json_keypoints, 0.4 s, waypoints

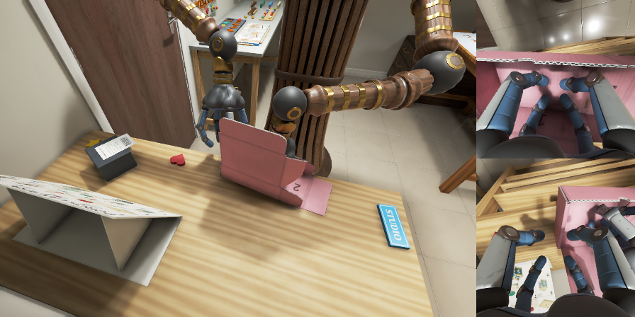R 643 -254 907, 44 10 -89, 71 57 41, 64, tips 0 -43 179, 44 0 179, 0 41 178, -43 0 179. L 667 -98 818, -1 -11 -99, -56 82 -8, 36, tips 0 25 174, 32 0 178, 0 -31 178, -25 0 175. Base. Camera 1153 -66 1396, -66 -18 -73, -26 96 0
{"right": {"points": [590.4, -265.7, 1014.2, 613.0, -277.6, 889.6, 673.2, -229.9, 924.6], "thumb": [0.0, -43.2, 178.6], "index": [43.9, 0.2, 179.1], "middle": [-0.4, 40.8, 178.2], "ring": [-42.8, 0.1, 178.8]}, "left": {"points": [668.8, -84.5, 937.7, 651.3, -74.6, 816.1, 683.1, -121.0, 820.8], "thumb": [0.0, 24.6, 173.9], "index": [31.7, 0.2, 177.9], "middle": [0.2, -31.5, 178.0], "ring": [-25.0, 0.3, 174.7]}, "base": [0.0, 0.0, 0.000]}

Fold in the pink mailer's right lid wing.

{"right": {"points": [605.8, -237.5, 1014.5, 627.3, -251.3, 889.2, 689.9, -200.6, 925.5], "index": [43.9, 0.1, 179.2], "middle": [2.7, 44.3, 179.2], "ring": [-42.5, -0.3, 178.6]}, "left": {"points": [668.8, -83.8, 927.7, 648.1, -72.4, 805.8, 684.5, -125.0, 811.6], "thumb": [0.0, 31.7, 178.0], "index": [31.7, 0.0, 178.2], "middle": [0.2, -31.2, 177.9], "ring": [-32.8, -0.4, 178.5]}, "base": [0.2, 0.2, 0.000]}
